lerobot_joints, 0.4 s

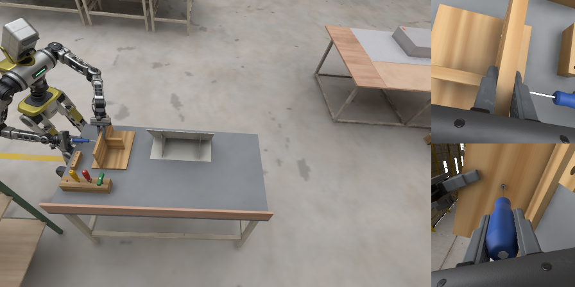R joints -26 23 -8 114 -15 7 -89, 417 -197 87, 94 33 -1, 16 -48 -86, 27. L joints 74 -4 -76 50 -98 57 -23, 566 -151 151, 20 -56 -80, -95 -33 0, 16. Torso joints 421. Base. Camera 1452 -891 1437, -12 60 -79, 94 31 10
{"right_j1.pos": -26.2, "right_j2.pos": 23.3, "right_j3.pos": -7.6, "right_j4.pos": 113.8, "right_j5.pos": -15.1, "right_j6.pos": 6.8, "right_j7.pos": -88.5, "right_grip.pos": 24, "left_j1.pos": 74.3, "left_j2.pos": -4.0, "left_j3.pos": -76.1, "left_j4.pos": 50.4, "left_j5.pos": -98.4, "left_j6.pos": 56.9, "left_j7.pos": -22.6, "left_grip.pos": 14, "t1.pos": 420.9, "forward.pos": 0.0, "left.pos": 0.0, "turn_left.pos": 0.0}

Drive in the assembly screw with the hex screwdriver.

{"right_j1.pos": -24.6, "right_j2.pos": 24.6, "right_j3.pos": -9.2, "right_j4.pos": 112.6, "right_j5.pos": -1.2, "right_j6.pos": 7.2, "right_j7.pos": -71.9, "right_grip.pos": 0, "left_j1.pos": 73.7, "left_j2.pos": -4.4, "left_j3.pos": -76.6, "left_j4.pos": 49.9, "left_j5.pos": -98.6, "left_j6.pos": 56.8, "left_j7.pos": -23.1, "left_grip.pos": 0, "t1.pos": 420.3, "forward.pos": 0.1, "left.pos": 0.1, "turn_left.pos": 0.0}
